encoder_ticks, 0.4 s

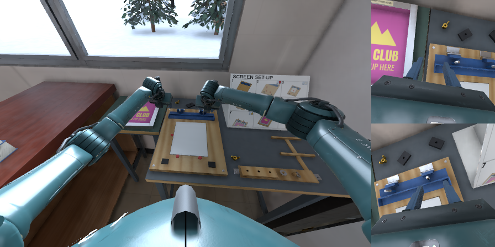R joints 80 20 -88 71 -130 70 68, 662 -114 100, 55 -10 -83, -17 -99 0, 50. L joints 61 12 -46 60 -147 72 22, 699 115 99, 55 -9 -83, -17 -99 0, 50. Torso joints 373. Base. Head 0 43. Camera 112 -1 506, 73 0 -68, 0 -100 0
2962,2272,1043,2855,573,2849,2821,50,2747,2179,1527,2729,378,2868,2301,50,373,0,0,2048,2048,2537

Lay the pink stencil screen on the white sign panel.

2962,2271,1043,2853,573,2849,2821,50,2748,2179,1527,2728,379,2867,2299,50,373,-1,62,2072,2048,2537
